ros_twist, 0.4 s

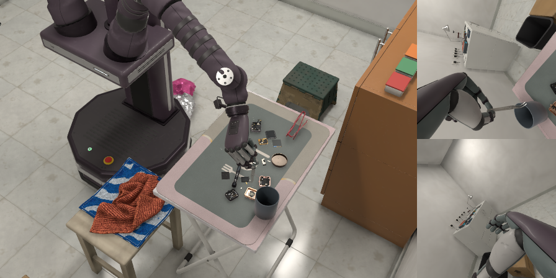R 480 -59 1093, 6 97 -25, 100 -6 0, 114, tips 15 -24 137, 21 109 141, 4 109 141, -13 110 136, -28 111 118. L 317 851 929, -9 61 -79, -99 -10 4, 0, tips 15 -34 140, 15 -47 141, 7 -36 74, -9 -34 64, -22 -33 58. Camera 1062 1211 2000, -53 -37 -76, -57 82 0

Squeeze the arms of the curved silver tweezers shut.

right_twist: {linear: {x: 0.000, y: 0.001, z: 0.000}, angular: {x: 0.00, y: 0.00, z: 0.00}}
right_gripper: {position: 0.114}
right_thumb: {thumb_x: 0.000, thumb_y: 0.000, thumb_z: 0.000}
right_index: {index_x: 0.000, index_y: 0.000, index_z: 0.000}
right_middle: {middle_x: 0.000, middle_y: 0.000, middle_z: 0.000}
right_ring: {ring_x: 0.000, ring_y: 0.000, ring_z: 0.000}
right_little: {little_x: 0.000, little_y: 0.000, little_z: 0.000}
left_twist: {linear: {x: -0.030, y: 0.112, z: -0.013}, angular: {x: 0.06, y: -0.01, z: -0.13}}
left_gripper: {position: 0.000}
left_thumb: {thumb_x: 0.000, thumb_y: 0.000, thumb_z: 0.000}
left_index: {index_x: 0.000, index_y: 0.000, index_z: 0.000}
left_middle: {middle_x: 0.000, middle_y: 0.000, middle_z: 0.000}
left_ring: {ring_x: 0.000, ring_y: 0.000, ring_z: 0.000}
left_little: {little_x: 0.000, little_y: 0.000, little_z: 0.000}
